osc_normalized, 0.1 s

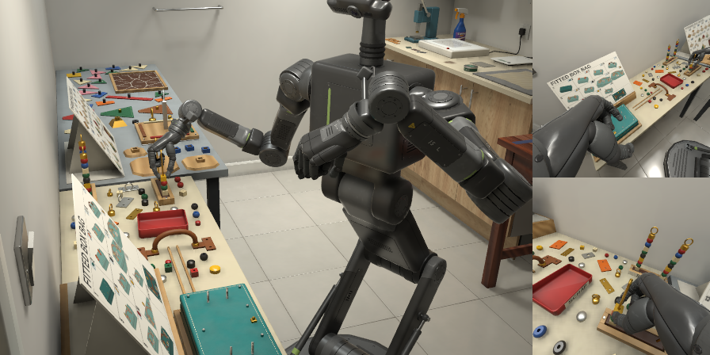R 289 -540 92, 22 34 -92, 91 -42 6, 4, tips 15 33 124, 16 60 125, 6 44 70, -10 40 61, -21 40 56. L 429 202 375, -27 -28 -92, -76 65 2, 29, tips 15 -16 124, 15 -78 125, 6 -44 74, -10 -41 66, -22 -39 59. Base. Camera 1232 872 826, -64 -65 -41, -71 70 1

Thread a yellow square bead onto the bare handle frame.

[0.000, 0.002, -0.006, 0.000, 0.000, 0.000, 0.91, -0.003, -0.025, 0.006, -0.004, 0.025, 0.006, 0.000, 0.000, 0.000, 0.000, 0.000, 0.000, 0.000, 0.000, 0.000, 0.000, 0.000, 0.000, 0.000, 0.000, 0.000, 0.38, 0.000, 0.000, 0.000, 0.000, 0.000, 0.000, 0.000, 0.000, 0.000, 0.000, 0.000, 0.000, 0.000, 0.000, 0.000, 0.000, 0.000, 0.000]
